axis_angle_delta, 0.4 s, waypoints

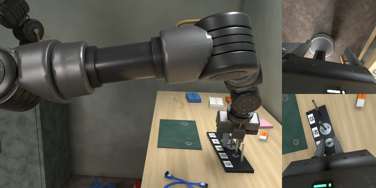R 491 -696 29, 50 4 -87, 9 -100 0, 28. L 454 -51 144, 0 0 -100, 0 -100 0, 110. Camera -375 -604 399, 94 21 -26, 22 -97 1

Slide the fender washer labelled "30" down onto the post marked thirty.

right position: 0.0 0.1 -0.3; rotation: -0.42 0.86 0.30 0.4; gripper: 4.3
left position: 0.0 0.0 0.0
